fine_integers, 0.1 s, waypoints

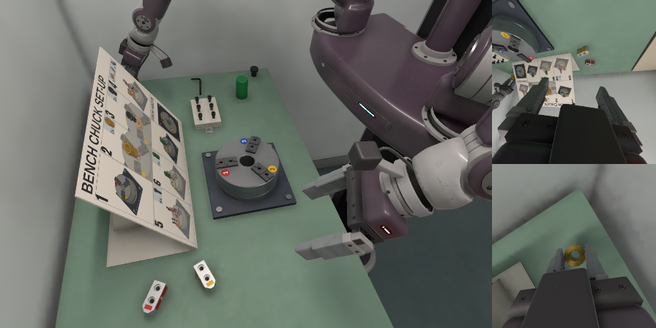R 573 -477 78, 40 -23 -89, -49 -87 0, 40. L 367 231 248, 57 -34 -75, 57 82 6, 94. Base. Camera 545 384 624, -26 -58 -77, -93 37 4
57344,-47749,7822,28382,-7507,6970,4029,36655,23125,24766,7467,23051,-2078,9400,0,0,0

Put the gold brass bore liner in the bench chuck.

52796,-42280,10093,28411,-7685,6860,3036,36566,23246,24769,7459,23032,-2086,9400,-1,25,4
